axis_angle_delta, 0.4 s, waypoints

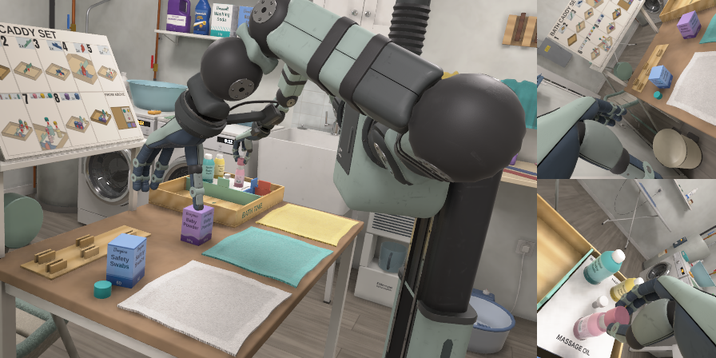R 340 -648 136, 2 -4 -100, 79 -61 4, 17, tips 12 23 104, 19 53 106, 4 53 105, -8 36 46. L 408 275 285, 0 0 -100, -76 64 0, 81, tips 13 10 103, 18 -89 104, 3 -89 105, -11 -90 102. Base. Camera 309 889 480, -4 -97 -25, -99 1 12

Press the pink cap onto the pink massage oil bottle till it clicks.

right position: 0.0 0.0 -0.3; rotation: -0.62 -0.78 -0.11 0.1; gripper: 0.3; thumb: 0.3 2.8 -1.1; index: -0.2 -1.6 -0.6; middle: 0.0 -1.4 -0.6; ring: 0.0 0.0 0.0
left position: 0.0 0.0 0.0; rotation: -0.99 0.12 0.03 0.1
base: 0.0 0.0 0.0
